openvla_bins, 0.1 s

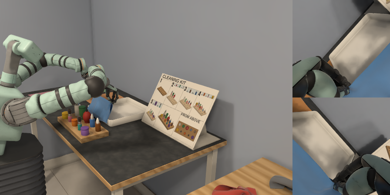R -193 25 1612, -5 96 28, 81 -13 57, 0, tips 12 38 102, 18 43 105, 4 44 104. L -305 -28 1764, -5 96 29, -81 13 -56, 0, tips 11 -35 103, 18 -40 105, 3 -43 103. Base. Camera 1461, 0 -95 -32

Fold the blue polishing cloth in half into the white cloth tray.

133 131 132 127 128 129 0 128 128 128 128 128 128 128 128 128 133 131 133 127 128 129 0 128 128 128 128 128 128 128 128 128 128 128 128
